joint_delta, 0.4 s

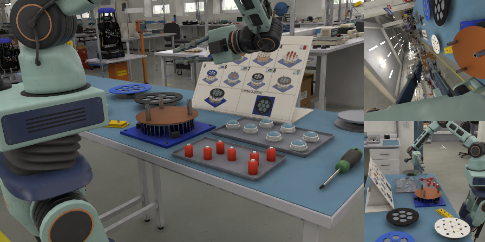R joints 41 55 29 94 36 89 -50, 441 78 242, -31 93 -20, 6 -19 -98, 20. Torso joints 439. Base. Camera -207 -796 371, 56 77 -30, 80 -60 -6

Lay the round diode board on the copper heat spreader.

B509564522
